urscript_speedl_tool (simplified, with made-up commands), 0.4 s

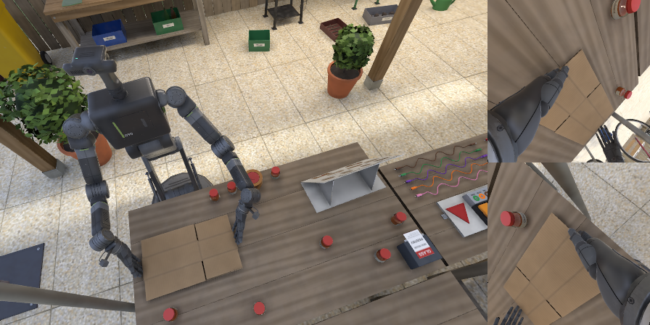R -498 1189 245, 90 43 8, -34 81 -48, 28, tips 56 104 74, 27 143 97, 5 151 105, -18 145 97, -40 123 85. L -148 1174 355, -86 18 -47, -34 -90 27, 30, tips 55 -104 74, 27 -144 97, 4 -154 102, -17 -145 97, -39 -121 88. Base. Camera 1281, -4 84 54, 100 5 0

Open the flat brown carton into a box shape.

right: speedl(in_tool([0.032, -0.082, 0.000, 0.01, 0.02, -0.01]), a=5)
right: rq_move(181)
right: set_thumb([0.000, 0.000, 0.000])
right: set_index([0.000, 0.000, 0.000])
right: set_middle([0.000, 0.009, -0.010])
right: set_ring([0.000, -0.003, 0.002])
right: set_little([0.000, 0.000, 0.000])
left: speedl(in_tool([-0.003, 0.007, 0.026, 0.00, 0.00, 0.00]), a=5)
left: rq_move(178)
left: set_thumb([0.000, 0.000, 0.000])
left: set_index([0.000, 0.000, 0.000])
left: set_middle([0.000, 0.000, 0.000])
left: set_ring([-0.002, -0.001, -0.002])
left: set_little([0.000, 0.000, 0.000])
set_base([0.000, 0.000, 0.000])
